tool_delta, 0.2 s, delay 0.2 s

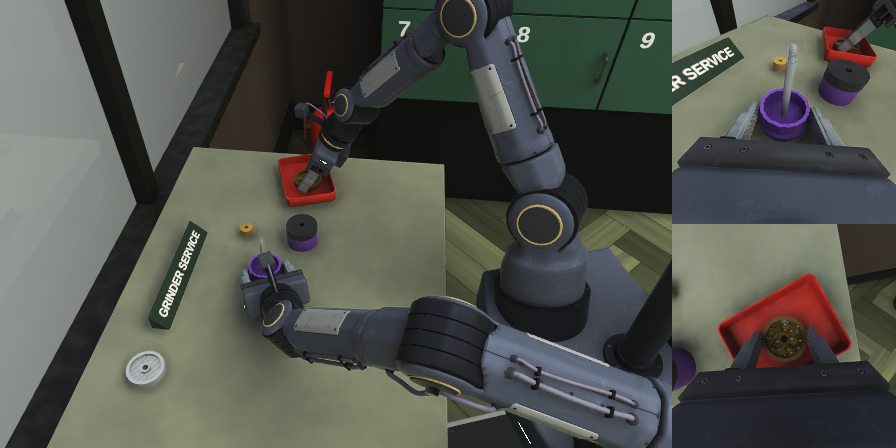R -71 822 962, -46 88 10, 22 0 98, 60. L -141 830 696, -28 42 87, 95 -1 31, 68. Base. Camera 845, -1 71 70, 100 1 0

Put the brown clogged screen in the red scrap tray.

R500500501500500500512 L497500501500499500490 B500500500
